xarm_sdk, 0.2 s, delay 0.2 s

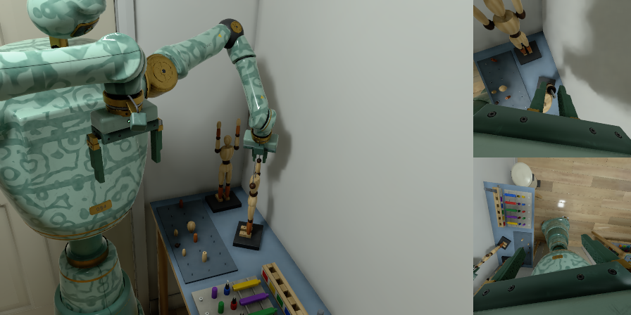R 348 -18 645, 0 1 -100, 0 -100 -1, 110. L 130 599 336, -23 30 -92, 79 61 0, 23. Base. Camera 965 -336 1080, -61 60 -51, 67 74 7
right.set_servo_cartesian([347.9, -17.9, 645.3, -179.7, 0.0, 0.0])
right.set_gripper_position(850)
left.set_servo_cartesian([130.5, 598.9, 336.3, 180.0, -22.4, 127.5])
left.set_gripper_position(180)
base.move(0.0, 0.0, 0.0)

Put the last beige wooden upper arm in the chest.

right.set_servo_cartesian([347.7, -18.1, 645.4, -179.7, 0.0, 0.0])
left.set_servo_cartesian([129.7, 599.0, 352.1, 179.9, -22.4, 127.5])
base.move(0.0, 0.2, 0.0)
